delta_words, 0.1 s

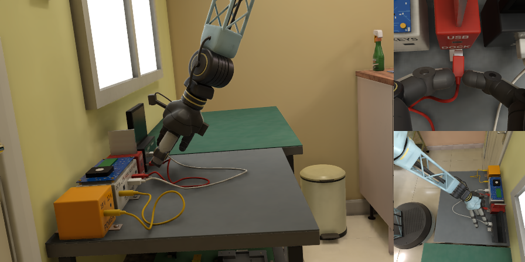R -125 280 1051, -56 81 17, 20 -6 98, 8, tips 0 -18 158, 30 107 171, 0 14 160, -30 126 155. Camera 1126, -2 20 98, 100 10 0

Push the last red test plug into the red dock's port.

R left 8 away 1 tipnear 1 ccw 1 close 8t500506497i500506495m500489494r500499501
